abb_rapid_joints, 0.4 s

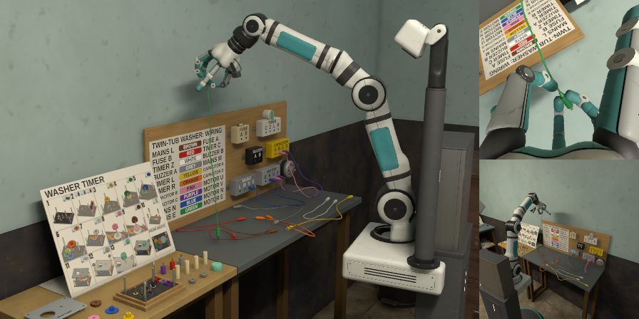R joints -10 9 57 -5 68 7, 684 94 542, 72 4 -69, 69 4 72, 19, tips 0 -17 132, 113 -37 129, 11 14 133, -11 14 133, -112 -36 130. Torso joints 528. Base. Camera -268 1811 721, 42 -88 -22, -90 -43 0
MoveAbsJ [-10.5,9.4,56.7,-5.3,68.1,6.7], vmax, fine, tool0;
g_MoveTo 19.1;
Set_thumb [0.0,-17.3,132.4];
Set_index [112.9,-36.5,129.2];
Set_middle [10.7,14.1,132.9];
Set_ring [-10.8,14.0,132.9];
Set_little [-111.6,-36.1,130.5];
Set_torso [528.3];
Set_base [0.0,0.0,0.0];

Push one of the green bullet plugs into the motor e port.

MoveAbsJ [-10.5,9.1,57.0,-5.4,68.0,6.8], vmax, fine, tool0;
g_MoveTo 4.1;
Set_index [112.4,-36.8,128.7];
Set_middle [-7.2,13.9,124.8];
Set_ring [7.1,11.0,123.8];
Set_little [-112.3,-36.4,128.9];
Set_base [0.2,-0.1,0.0];
